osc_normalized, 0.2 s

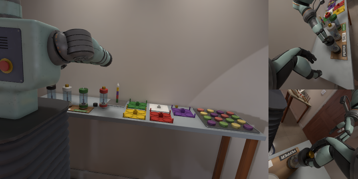R 379 115 1004, 1 -1 -100, -35 94 -1, 27, tips 12 20 104, 20 59 105, 6 59 106. L 369 262 1046, 0 0 -100, -77 64 0, 33, tips 13 -17 104, 20 -62 105, 6 -62 105. Base. Camera -521 -510 1244, 97 9 -24, 11 -99 8

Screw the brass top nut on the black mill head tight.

[-0.002, 0.002, 0.001, -0.008, 0.011, 0.656, 0.34, 0.000, 0.000, 0.000, 0.000, 0.000, 0.000, 0.000, 0.000, 0.000, 0.000, 0.000, 0.000, 0.000, 0.000, 0.000, 0.20, 0.000, 0.000, 0.000, 0.000, 0.000, 0.000, 0.000, 0.000, 0.000, 0.000, 0.000, 0.000]
